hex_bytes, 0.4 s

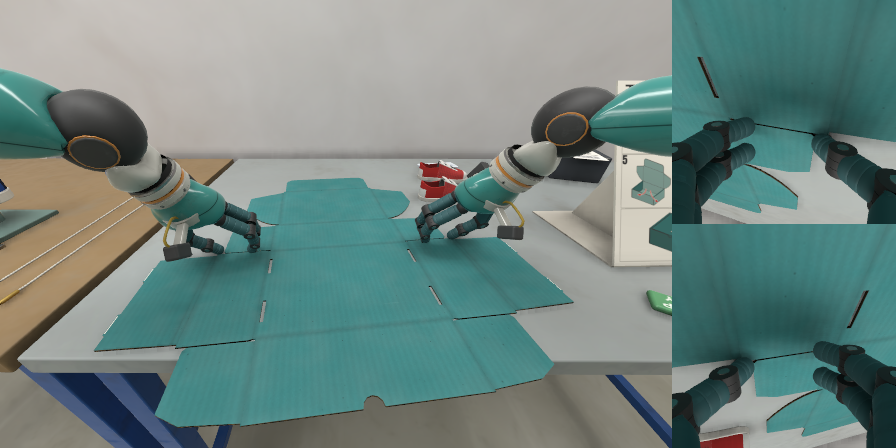R 192 254 385, -30 87 39, -95 -22 -23, 47, tips 0 -33 146, 12 31 147, -12 31 147. L -177 255 348, 19 88 44, -97 23 -3, 45, tips 0 31 145, 12 -31 146, -12 -31 146. Base. Head 0 32. Camera 1059, 0 52 85, 100 0 0

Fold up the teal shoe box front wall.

A4D8BF71684A7D28A8A1780080080080080080080080080096888472E8548338C49D080080E800800800800800800800800800800800800
